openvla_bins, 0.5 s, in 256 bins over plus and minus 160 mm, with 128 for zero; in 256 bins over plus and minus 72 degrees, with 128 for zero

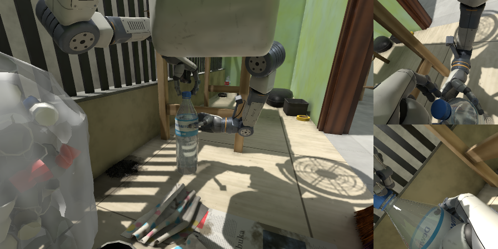R -1 -9 685, -90 15 -40, -43 -30 85, 76, tips 15 2 125, 21 92 126, 4 93 125, -13 92 122, -28 93 108. L -1 -118 648, -1 95 32, -89 14 -44, 40, tips 15 -20 124, 24 -74 125, 7 -74 125, -10 -40 66, -21 -39 60. Camera 427, -1 -94 -33

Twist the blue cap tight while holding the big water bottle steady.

128 128 128 128 128 128 162 128 128 128 128 128 128 128 128 128 128 128 128 128 128 128 128 128 128 128 52 101 106 128 128 128 128 128 128 128 128 128 128 128 128 128 128 128
